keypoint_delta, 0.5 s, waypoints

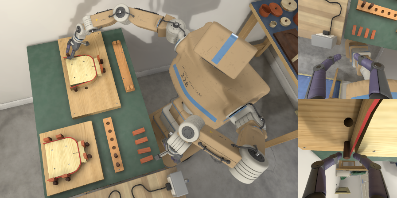R -439 1249 815, -56 81 -19, 30 -2 -95, 28, tips 0 -22 146, 0 22 147. L 152 994 161, 0 100 0, -53 0 85, 32, tips 0 24 146, 0 -24 147. Base. Camera 1327, 6 92 38, 100 -6 0

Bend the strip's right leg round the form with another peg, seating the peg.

R498480511504503489507494481t500500500i500500500 L500500500498500504503500496t500501500i500500501
